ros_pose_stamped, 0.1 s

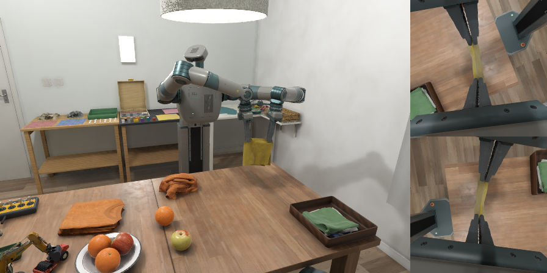R 528 146 251, 3 12 -99, 97 -24 0, 4. L 557 264 251, -3 -11 -99, -97 24 0, 3. Base. Camera 1727 -477 712, -91 28 -32, 30 96 0
right_pose: {position: {x: 0.5278, y: 0.1457, z: 0.2515}, orientation: {x: -0.786, y: -0.616, z: -0.047, w: 0.037}}
right_gripper: {position: 0.0036}
left_pose: {position: {x: 0.5574, y: 0.2637, z: 0.2514}, orientation: {x: 0.615, y: -0.787, z: 0.036, w: 0.045}}
left_gripper: {position: 0.0033}
base: {forward: 0.0000, left: 0.0000, turn_left: 0.000}

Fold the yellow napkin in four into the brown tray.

right_pose: {position: {x: 0.5278, y: 0.1455, z: 0.2346}, orientation: {x: -0.786, y: -0.616, z: -0.046, w: 0.037}}
right_gripper: {position: 0.0054}
left_pose: {position: {x: 0.5574, y: 0.2640, z: 0.2338}, orientation: {x: 0.614, y: -0.787, z: 0.035, w: 0.045}}
left_gripper: {position: 0.0061}
base: {forward: 0.0001, left: 0.0000, turn_left: 0.000}
